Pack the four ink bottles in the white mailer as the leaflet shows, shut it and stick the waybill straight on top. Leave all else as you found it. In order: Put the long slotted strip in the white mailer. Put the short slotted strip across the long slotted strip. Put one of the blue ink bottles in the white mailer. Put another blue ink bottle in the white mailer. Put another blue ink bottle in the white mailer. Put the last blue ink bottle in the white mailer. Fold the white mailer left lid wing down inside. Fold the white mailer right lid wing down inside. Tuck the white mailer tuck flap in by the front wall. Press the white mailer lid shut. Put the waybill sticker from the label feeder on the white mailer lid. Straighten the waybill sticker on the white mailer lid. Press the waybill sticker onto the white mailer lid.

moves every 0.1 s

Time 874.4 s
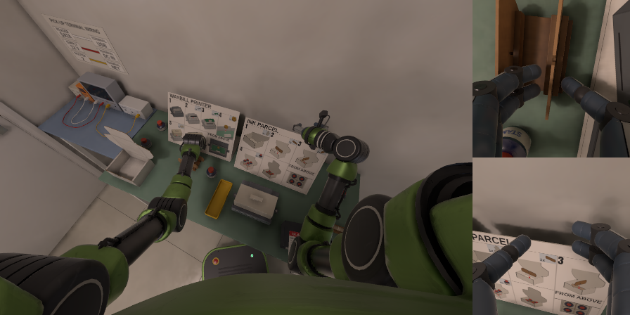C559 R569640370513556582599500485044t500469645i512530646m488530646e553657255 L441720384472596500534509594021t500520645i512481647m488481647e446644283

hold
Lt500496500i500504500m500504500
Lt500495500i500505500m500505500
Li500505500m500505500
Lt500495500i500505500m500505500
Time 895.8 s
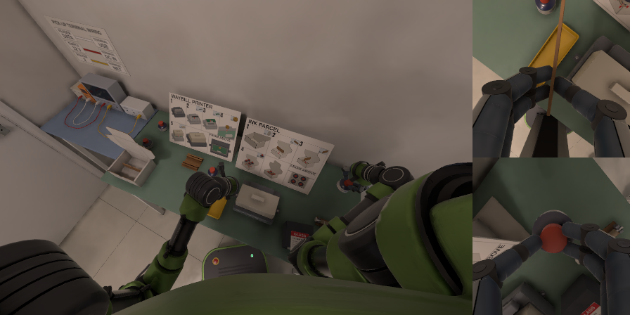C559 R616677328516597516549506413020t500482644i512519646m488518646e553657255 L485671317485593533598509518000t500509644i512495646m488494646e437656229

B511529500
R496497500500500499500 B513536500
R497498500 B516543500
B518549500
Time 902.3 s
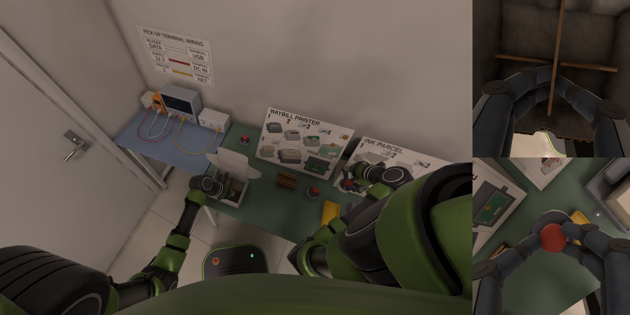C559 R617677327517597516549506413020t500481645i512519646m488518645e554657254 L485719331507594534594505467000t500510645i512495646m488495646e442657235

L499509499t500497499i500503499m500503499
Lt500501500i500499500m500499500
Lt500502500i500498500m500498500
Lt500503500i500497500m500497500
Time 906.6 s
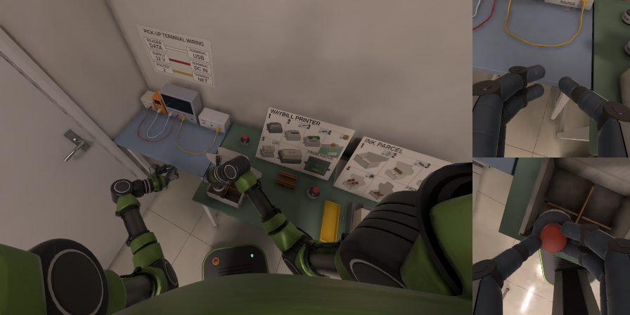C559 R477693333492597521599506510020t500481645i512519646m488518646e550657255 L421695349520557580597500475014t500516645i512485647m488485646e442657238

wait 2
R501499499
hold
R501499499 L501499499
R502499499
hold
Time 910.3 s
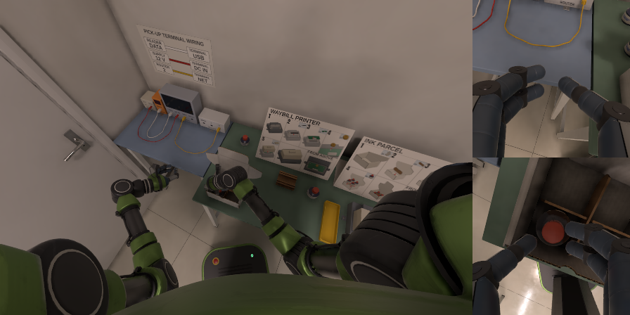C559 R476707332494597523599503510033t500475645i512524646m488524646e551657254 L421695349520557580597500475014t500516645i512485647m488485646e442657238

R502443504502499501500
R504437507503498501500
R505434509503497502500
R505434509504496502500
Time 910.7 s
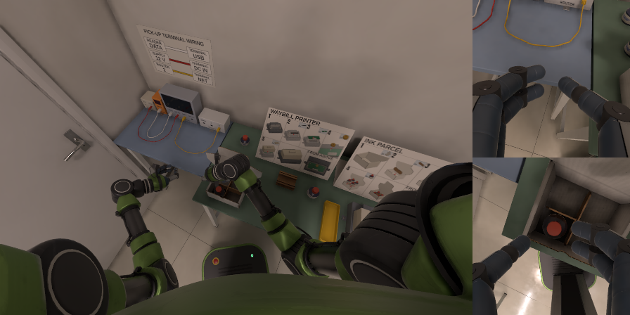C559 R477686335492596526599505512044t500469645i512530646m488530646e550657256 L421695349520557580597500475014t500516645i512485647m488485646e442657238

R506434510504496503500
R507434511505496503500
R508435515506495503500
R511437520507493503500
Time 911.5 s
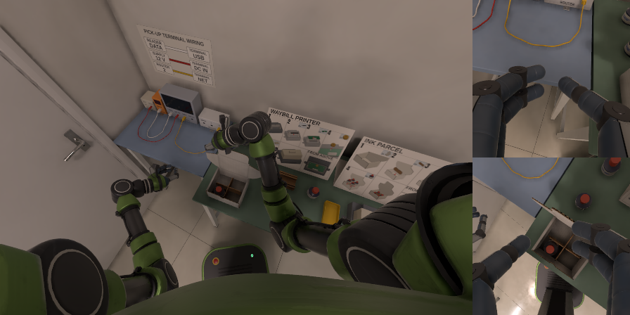C559 R484646352478590539594509533045t500469645i512530646m488530646e541653276 L421695349520557580597500475014t500516645i512485647m488485646e442657238

R526509557500482497500
R523527551495484494500
R518542541492487493500
R513554530492490494500
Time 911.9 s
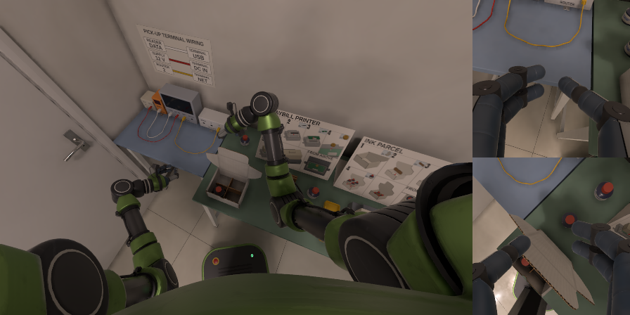C559 R492654370476592530586506551045t500469645i512530646m488530646e541648291 L421695348520557580597500475014t500516645i512485647m488485646e442657237

R510559522493492495500
R508563516495494496500
R507564512496496496500
R506565510496497497500
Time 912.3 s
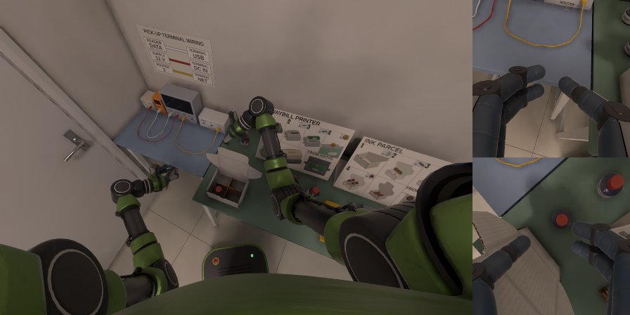C559 R495676378478595521581506558045t500469645i512530646m488530646e542646295 L421694348520557580597500475014t500516645i512485647m488485646e442657238

R505563509496497497500
R505557509497497498500
R504549507498497498500
R503538505498498498500
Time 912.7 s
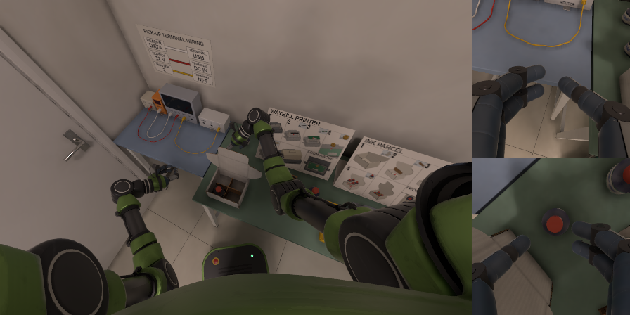C559 R497697381481597515579506561045t500469645i512530646m488530646e541644299 L421695348520557580597500475014t500516645i512485647m488485646e442657237

R502527503
R501515501
hold
R501500499
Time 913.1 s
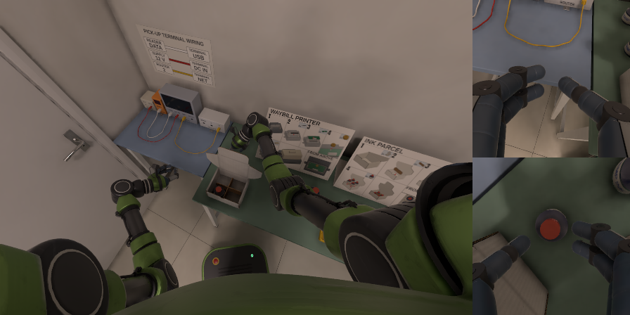C559 R497705382482597514579506562045t500469645i512530646m488530646e541642301 L421695348520557580597500475014t500516645i512485647m488485646e442657237

hold
hold
R498509499
R495518498
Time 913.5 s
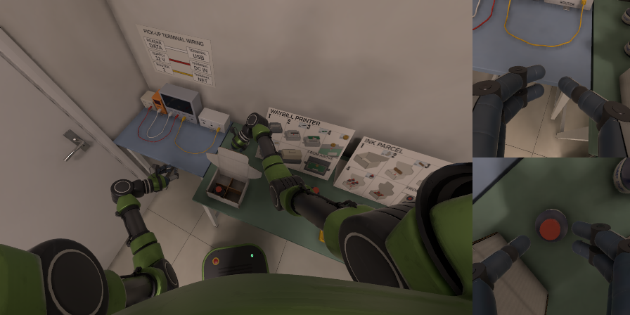C559 R497706382482597514579506561045t500469645i512530646m488530646e541642301 L421695348520557580597500475014t500516645i512485647m488485646e442657238

R495525498
R497526498
R500522498
R501517498
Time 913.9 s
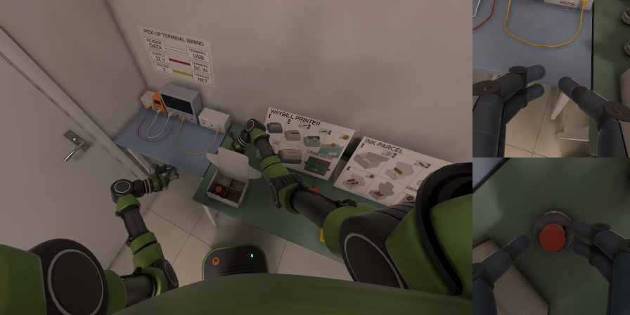C559 R496715382482597514579506562045t500469645i512530646m488530646e540641303 L421695348520557580597500475014t500516645i512485647m488485646e443657237

R501509499 L501499499
hold
hold
Rt500503500i500496500m500497500
Rt500511500i500489500m500489500
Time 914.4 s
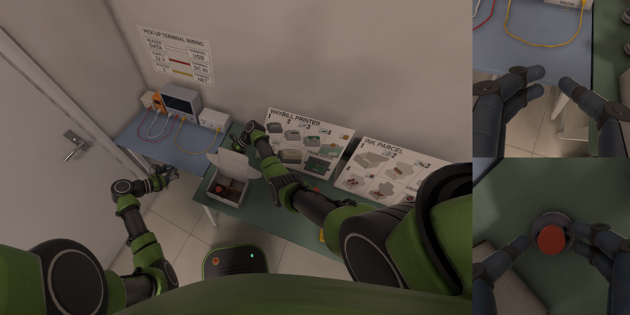C559 R496717382482597514579506561044t500469645i512529646m488530646e540641303 L421694348520557580597500475014t500516645i512485647m488485646e442657237

Rt500511500i500489500m500489500
Rt500511500i500489500m500489500
Rt500501500i500499500m500499500
Rt500506497i500496498m500496498
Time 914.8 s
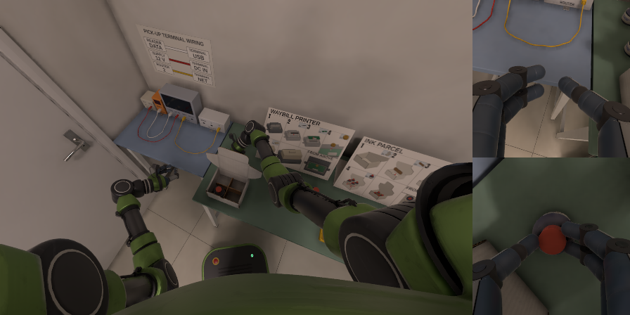C559 R496717382482597514579506561025t500478645i512520647m488520647e540641303 L421694348520557580597500475014t500516645i512485647m488485646e442657238

Rt500514494i500490496m500489496
Rt500519492i500487495m500486495
Rt500517493m500486495
Rt500518493i500485495m500484494
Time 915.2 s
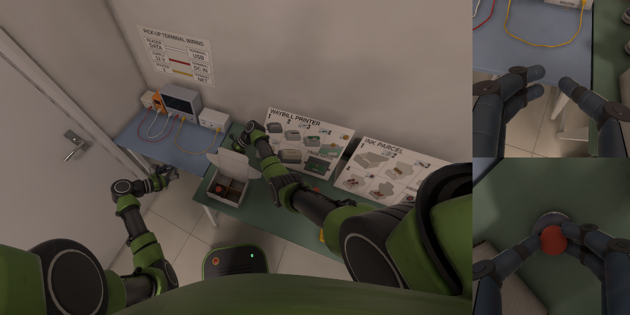C559 R496717382482597514579506561021t500482644i512518646m488520646e540641303 L421694348520557580597500475014t500516645i512485647m488485646e442657237

Rt500517493
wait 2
R500490499 L492494498500498500500
R500480499 L482488496500495500500
R500469499 L470481495501492500500
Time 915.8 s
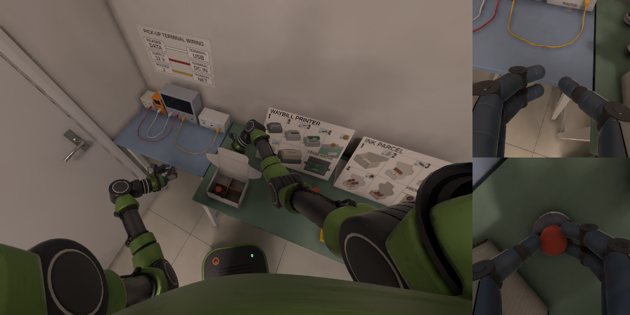C559 R495715382482597514579506561020t500482644i512518646m488520646e540641302 L419693348519557580597500477014t500516645i512485647m488485646e442657237

R501460499 L463477493501491500500
R501451498500503500500 L456472492501489500500
R500443499500507500500 L454471492500488500500
R500438499500511500500 L457473493500489500500
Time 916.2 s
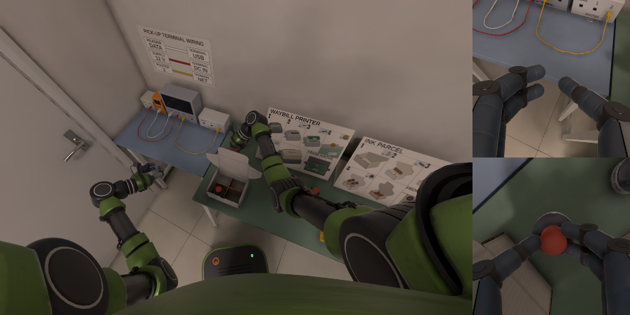C559 R496699382482597515581505559020t500482644i512518646m488520646e541643299 L404684346509556582599500490014t500516645i512485647m488485646e441657239

R500438499499514500500 L464477494500491500500
R500444498499514500500 L474483496500493500500
R500452499500513500500 L483488497501495500500
R501464498500510500500 L491493498
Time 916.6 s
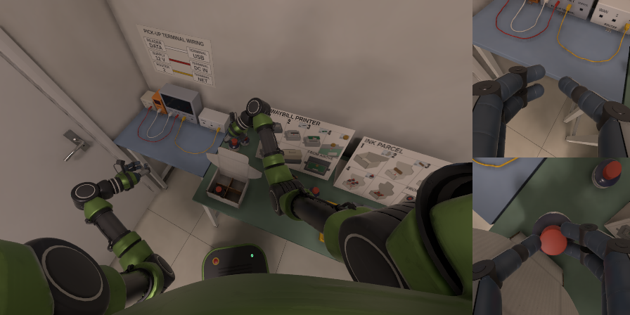C559 R495679382485597518589506545020t500482644i512518646m488520646e541644298 L393677344501556583600500499014t500516645i512485647m488485646e439657241

R501475499500507500500 L497497498
R501486499
hold
hold
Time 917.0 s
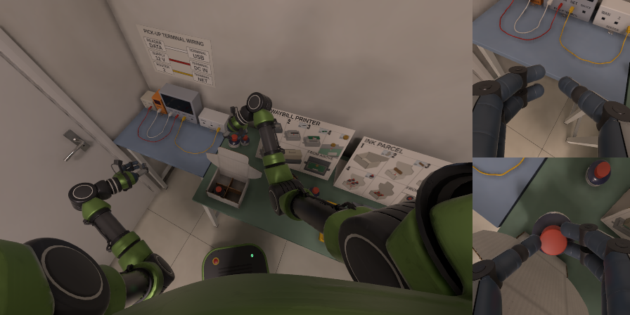C559 R496672382486597518592506539020t500482644i512518646m488520646e540644298 L392677344500556583600500500014t500516645i512485647m488485646e438657241

hold
L501500499
R501503499e500504501 L501504499e499505501
R501511499e500512501 L501512499e499513501
R501521499e500521500 L501521499e499521501
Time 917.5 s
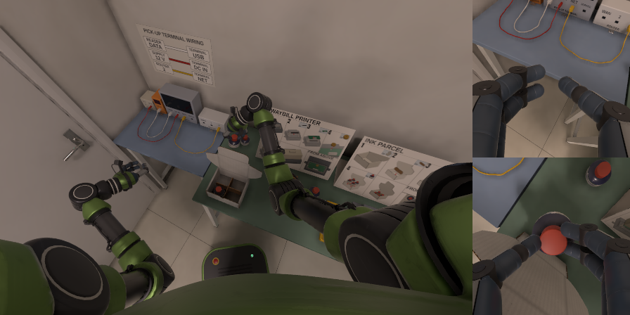C559 R496672382486597518592506539020t500482644i512518646m488520646e540644298 L392677344500556583600500500014t500516645i512485647m488485646e438657241

R501528499e500525500 L500528499e500525500
R500529499e500526499 L500530499e500526500
R500528499e500526500 L500528499e500525500
R500525498e500525500 L501525499e500525501
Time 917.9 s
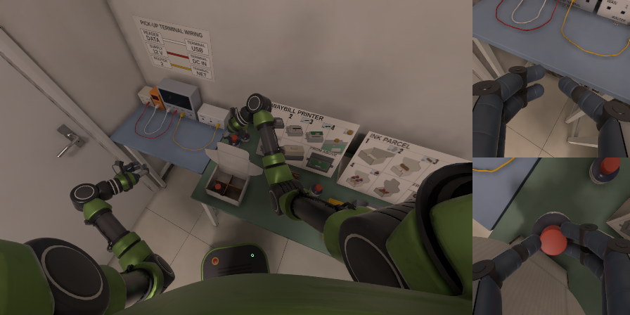C559 R495674382486597518592506539020t500482644i512518646m488520646e541644298 L392679344500556583600500500014t500516645i512485647m488485646e439657241

R501523498t500516494i500485494m500483494e500525501 L501522499e499525501
R501517499e500524502 L501518499e499525501
R501509499e500516503 Le499517501
hold
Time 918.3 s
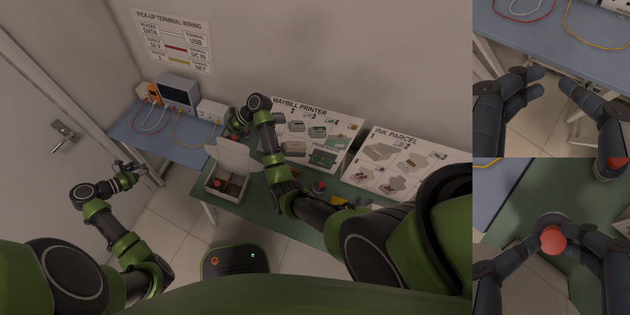C559 R495672382486597518592506539020t500481644i512518646m488519646e540644298 L392677344500556583600500500014t500516645i512485647m488485646e438657241

hold
hold
hold
hold
R492493499500501500500
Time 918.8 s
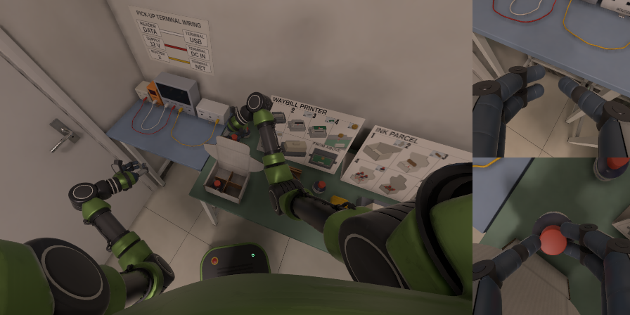C559 R495672382486597518592506539020t500481644i512518646m488519646e540644298 L392677344500556583600500500014t500516645i512485647m488485646e438657241

R482485499500502500500
R470475499500504500500
R462470498500505500500
R454464498500505500500
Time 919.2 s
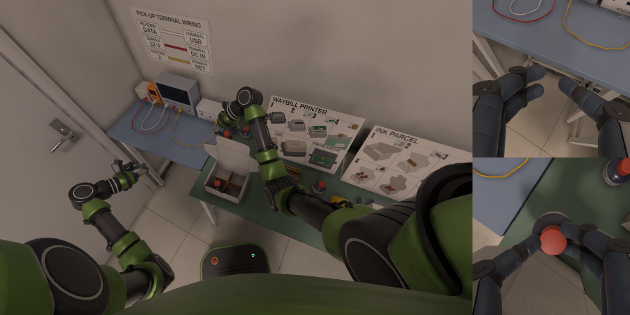C559 R484664381487597519594505535020t500481644i512518646m488519646e536642300 L392677344500556583600500500014t500516645i512485647m488485646e438657241

R449461498500506500500
R447459495501507500500
R448460490501510500500
R451463481500513499500
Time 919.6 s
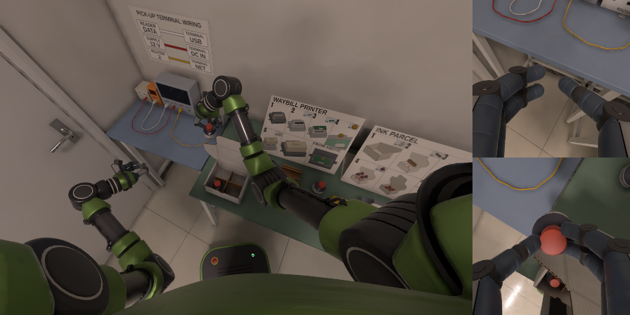C559 R466650379490597520597505525020t500481644i512518646m488519646e526636304 L392677344500556583600500500014t500516645i512485647m488485646e439657241

R457467472500516499500
R468477462500519499500
R480487455500521499500
R491496450500522499500
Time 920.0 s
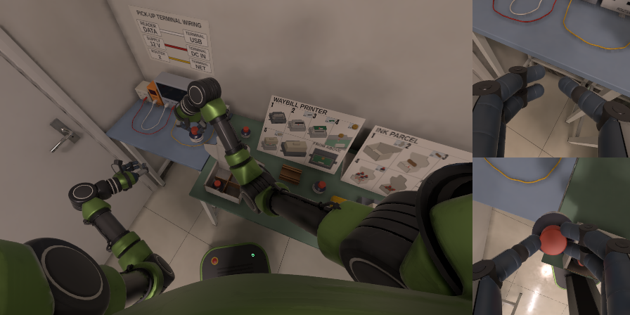C559 R455643366497598521600503502020t500481644i512518646m488519646e518637299 L392677344500556583600500500014t500516645i512485647m488485646e439657241

R498500449500523498500
R507508448500522498500
R516515449500521498500
R528524452500518498500
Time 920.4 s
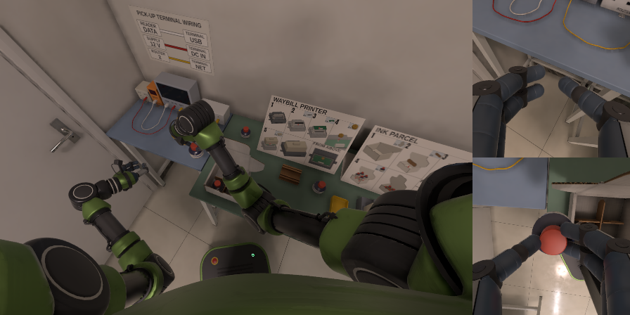C559 R458646348505598521597501475020t500481644i512518646m488519646e520644286 L392677344500556583600500500014t500516645i512485647m488485646e439657241

R537529457500515498500
R544534463500511499500
R547536468500508499500
R548537472500507499500
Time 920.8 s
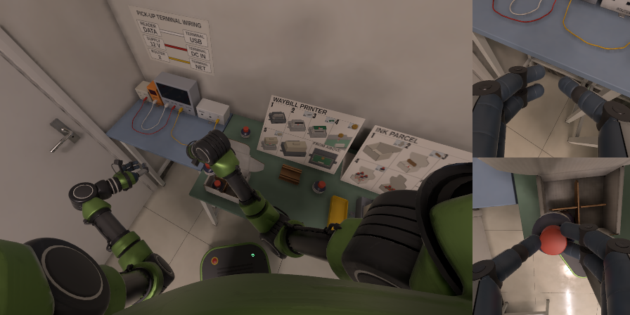C559 R473659336509597521593500462020t500481644i512518646m488519646e533653271 L392677344500556583600500500014t500516645i512485647m488485646e438657241

R547536474500506499500
R543533477499505499500
R537529480499504499500
R529522484500503499500
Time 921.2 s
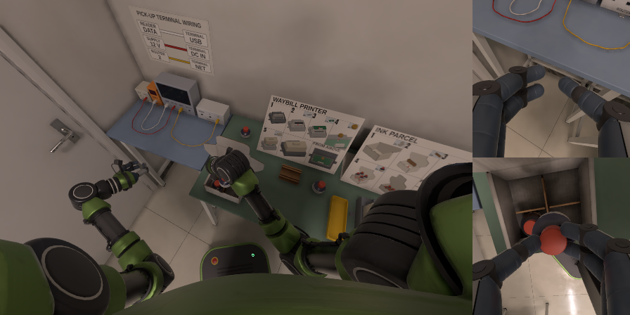C559 R487670329511598519590499457020t500481644i512518646m488519646e549657257 L392677344500556583600500500014t500516645i512485647m488485646e438657241

R521515488500503499500
R512508493
R506503497
hold
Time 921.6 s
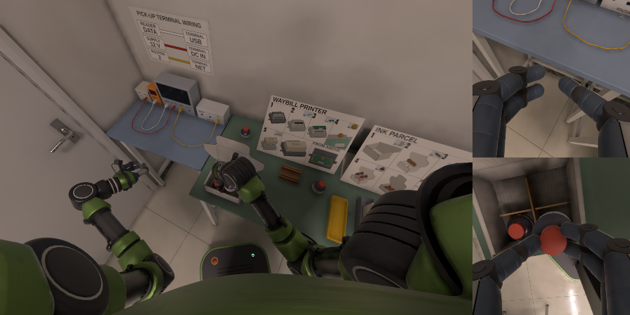C559 R492674327512597519589498455020t500481644i512518646m488519646e554657251 L392677345500556583600500500014t500516645i512485647m488485646e438657241

hold
hold
R501507499500500497500
R500516499501499494500
R500526499
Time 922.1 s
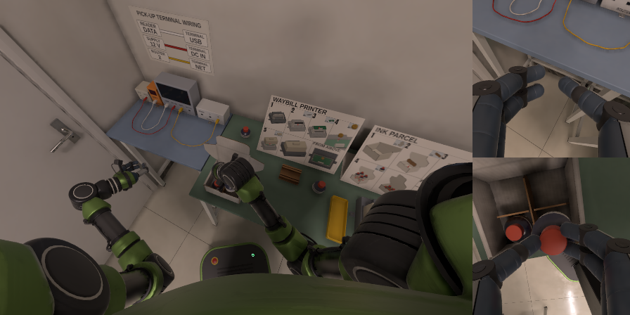C559 R492676327515597519589495455020t500481644i512518646m488519646e554657251 L392677345500556583600500500014t500516645i512485647m488485646e438657241

R500531498
R501534498
R501534499
R501530499
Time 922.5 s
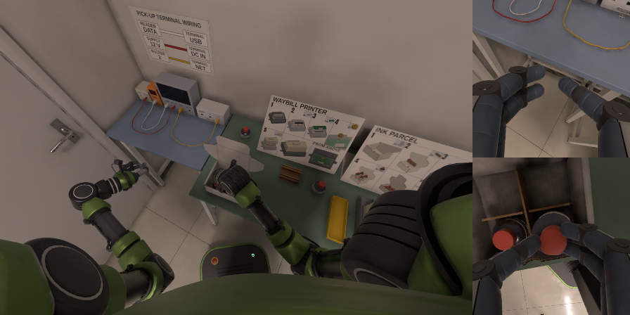C559 R492688326517597520589493455020t500481644i512518646m488519646e556657249 L392677345500556583600500500014t500516645i512485647m488485646e438657241

R501525499
R501519499
R501515499t500512496i500489496m500487495
R501509499t500504499i500496499m500496499
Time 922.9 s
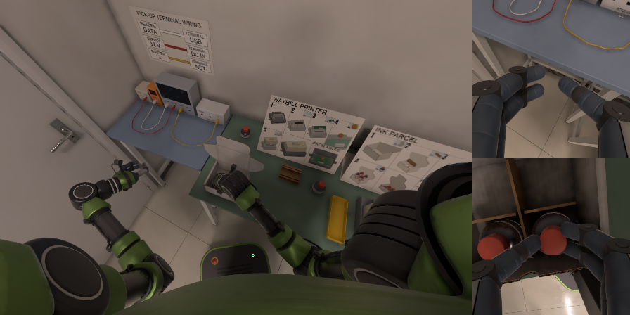C559 R492696326517597520589493455021t500481644i512518646m488519646e558657247 L392677345500556583600500500014t500516645i512485647m488485646e438657241

Rt500499500i500501500m500501500
Rt500498500i500502500m500502500
Ri500502500m500502500
hold
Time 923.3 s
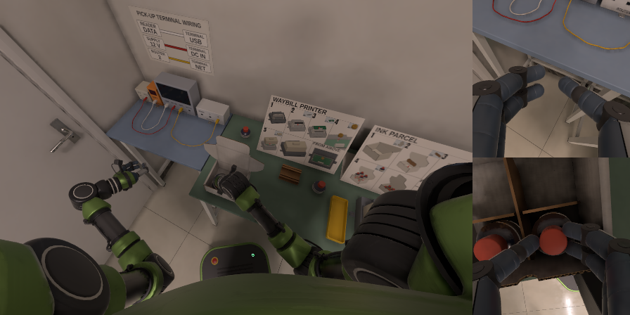C559 R492697326517597520589494455026t500479644i512521646m488522646e558657247 L392677345500556583600500500014t500516645i512485647m488485646e438657242

R500500499
hold
hold
R501490499
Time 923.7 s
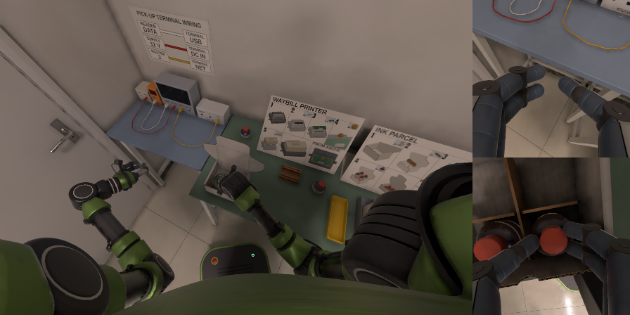C559 R492697326517597520589494455026t500479644i512521646m488522646e558657247 L392677345500556583600500500014t500516645i512485647m488485646e438657241

R501480499
R501470499
R500464500t500495500i500505500m500504500
R499455503502500501500t500491501i500508500m500507500
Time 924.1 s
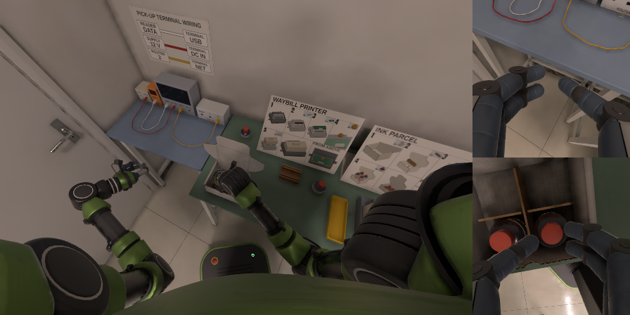C559 R492686326517597520589494455031t500476644i512523646m488524646e557657248 L392677345500556583600500500014t500516645i512485647m488485646e438657241

R497448506505499502500
R495443510508498504500
R493440514511498505500i500503500m500502500
R492439517513497506500t500499500
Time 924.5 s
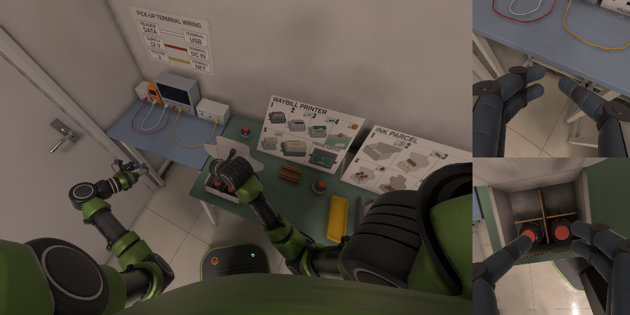C559 R489666331511595530590503457042t500470645i512529646m488529646e553657253 L392677345500556583600500500014t500516645i512485647m488485646e438657241

R492439519513497506500t500499500
R493440520513497506500
R494441522513497506500
R494443526513496506500
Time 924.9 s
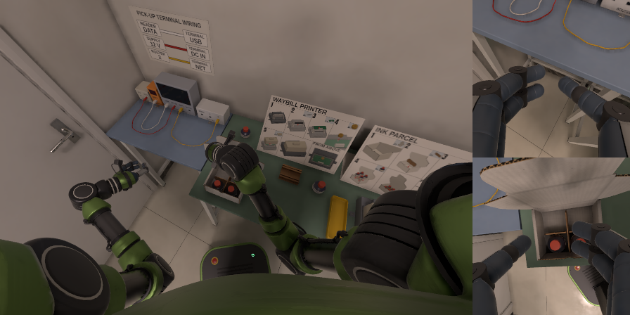C559 R486645339502589545591517463044t500469645i512530646m488529646e546656260 L392677345500556583600500500014t500516645i512485647m488485646e438657241

R496446530513495505500
R499452538512495504500
R503461545510494504500
R508478553507494503500
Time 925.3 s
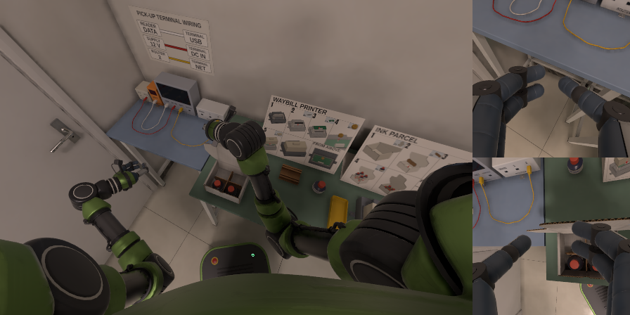C559 R485629353494582557592526472044t500469645i512530646m488529646e538654271 L392677345500556583600500500014t500516645i512485647m488485646e438657241

R513495557503494501500
R517513556500495500500
R519525553497495499500
R520534549495496498500
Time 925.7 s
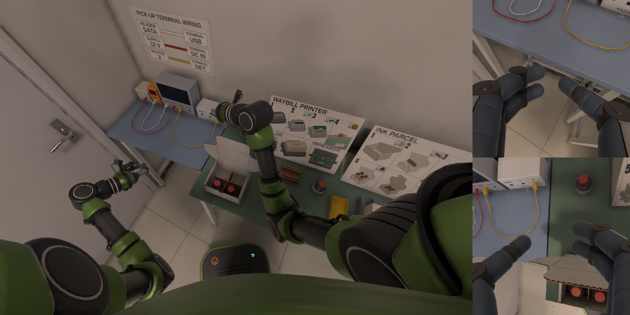C559 R490634373491583555594525477044t500469645i512530646m488529646e538651281 L392677344500556583600500500014t500516645i512485647m488485646e438657241

R521538546493496497500
R521542543492497497500
R520544541492497497500
R520546539492497497500
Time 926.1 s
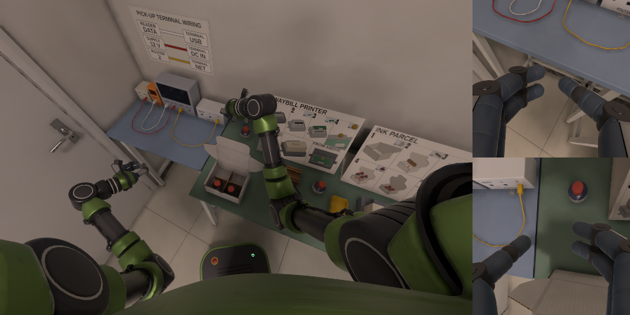C559 R497649389492588546596519479044t500469645i512530646m488529646e541649288 L392677344500556583600500500014t500516645i512485647m488485646e438657241

R520547538491497497500
R520547537491497497500
R520548536491497497500
R519547535491497497500
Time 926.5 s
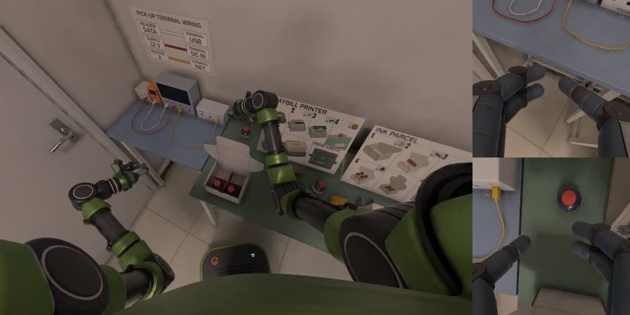C559 R504667402494593535597513481044t500469645i512530646m488529646e542645298 L392677344500556583600500500014t500516645i512485647m488485646e438657241

R518546534491498497500
R517541530492498497500
R515536525493498498500
R512527519495499498500
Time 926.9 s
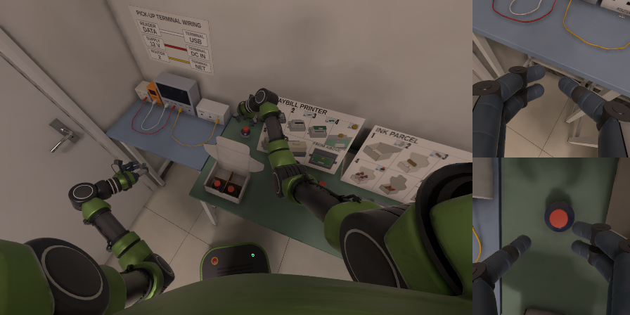C559 R510681413497597525598508482044t500469645i512530646m488529646e543637309 L392677344500556583600500500014t500516645i512485647m488485646e438657241

R508519513497499499500
R505510507
hold
R501500500500500500500
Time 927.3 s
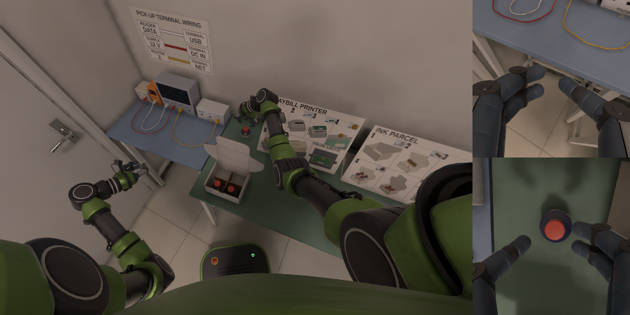C559 R511685416497597523598507483044t500469645i512530646m488529646e543633314 L392677344500556583600500500014t500516645i512485647m488485646e438657241

hold
hold
R500509499
R501518499
